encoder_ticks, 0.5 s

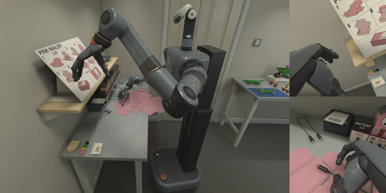R joints -21 48 -8 114 50 -41 32, 451 -324 38, 1 47 -88, 98 -15 -8, 11, tips 17 27 107, 26 65 109, 6 44 75, -13 40 67. L joints 62 72 -22 117 74 -101 50, 556 241 523, 0 0 -100, -100 0 0, 96, tips 17 13 122, 29 -106 123, 6 -107 125, -18 -107 121. Torso joints 735. Base. Camera 428 817 743, -13 -85 -51, -99 15 0
1813,2591,1961,3348,2618,1576,2410,11,17,27,107,26,65,109,6,44,75,-13,40,67,2755,2864,1801,3378,2892,899,2615,96,17,13,122,29,-106,123,6,-107,125,-18,-107,121,735,0,0,2048

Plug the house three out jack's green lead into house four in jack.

1834,2519,1924,3328,2503,1571,2474,11,17,27,107,25,65,109,6,44,74,-13,40,67,2754,2864,1802,3378,2892,899,2615,96,17,13,122,29,-106,123,6,-107,125,-18,-107,121,735,0,0,2048
